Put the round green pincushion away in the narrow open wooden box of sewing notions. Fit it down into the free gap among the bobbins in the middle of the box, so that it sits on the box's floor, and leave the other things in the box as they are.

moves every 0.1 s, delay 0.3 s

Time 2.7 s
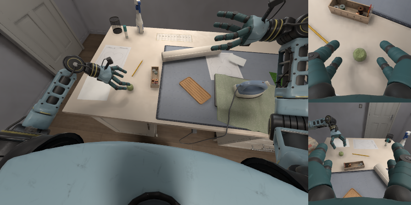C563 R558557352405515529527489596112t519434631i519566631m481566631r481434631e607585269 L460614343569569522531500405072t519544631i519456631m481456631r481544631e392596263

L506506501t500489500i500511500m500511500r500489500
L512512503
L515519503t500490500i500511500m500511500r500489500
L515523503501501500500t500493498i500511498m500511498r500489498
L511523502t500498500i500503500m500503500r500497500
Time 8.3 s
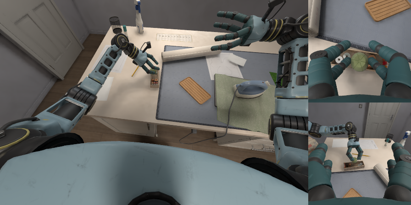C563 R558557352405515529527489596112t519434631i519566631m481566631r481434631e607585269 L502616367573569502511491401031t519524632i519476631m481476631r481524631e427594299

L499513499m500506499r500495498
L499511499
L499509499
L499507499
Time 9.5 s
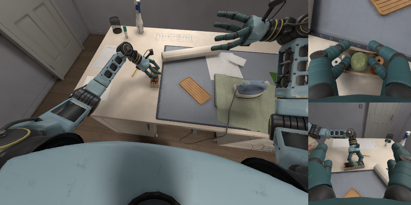C563 R558557352405515529527489596112t519434631i519566631m481566631r481434631e607585269 L504625368573569502511491401031t519524632i519476631m481476631r481524631e430596298

Lm500493500r500503500
Lm500499500r500499500
Lm500503499r500497500
Lr500497500
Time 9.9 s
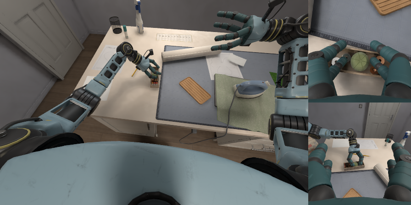C563 R558557352405515529527489596112t519434631i519566631m481566631r481434631e607585269 L504626368573569502511491401042t519527632i519468631m481465632r481530631e430596298

hold
Lm500501500
hold
hold
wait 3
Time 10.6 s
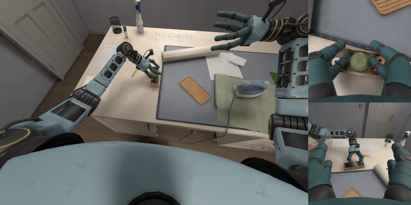C563 R558557352405515529527489596112t519434631i519566631m481566631r481434631e607585269 L504626368573569502511491401043t519527632i519468631m481467631r481528631e430596298

L500495498
L499489498
L497480498
L493472498
L485464498
L476459498e487490504
L466461498e483491502
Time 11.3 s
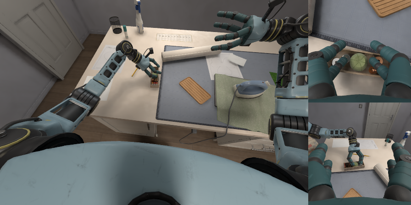C563 R558557352405515529527489596112t519434631i519566631m481566631r481434631e607585269 L504623368573569502511491401043t519527632i519468631m481467631r481527631e429596298

L461467498
L461477498500500500500
L467485498
L479492498
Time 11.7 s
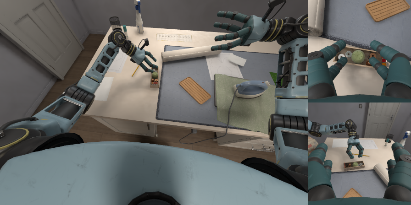C563 R558557352405515529527489596112t519434631i519566631m481566631r481434631e607585269 L497610367573569503512492401043t519527632i519468631m481467631r481527631e425593299

L489496498
hold
hold
hold
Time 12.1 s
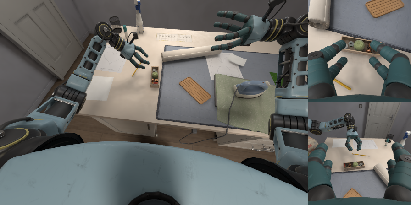C563 R558557352405515529527489596112t519434631i519566631m481566631r481434631e607585269 L486604367573569503512492401043t519527632i519468631m481467631r481527631e419591298

hold
hold
hold
hold
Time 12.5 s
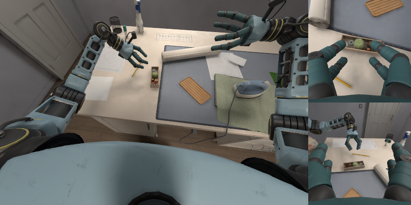C563 R558557352405515529527489596112t519434631i519566631m481566631r481434631e607585269 L485604367573569503512492401043t519527632i519468631m481467631r481527631e418591298

hold
hold
hold
hold
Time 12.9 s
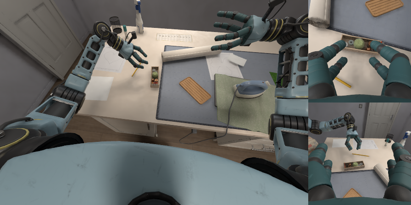C563 R558557352405515529527489596112t519434631i519566631m481566631r481434631e607585269 L485604367573569503512492401043t519527632i519468631m481467631r481527631e418591298

done
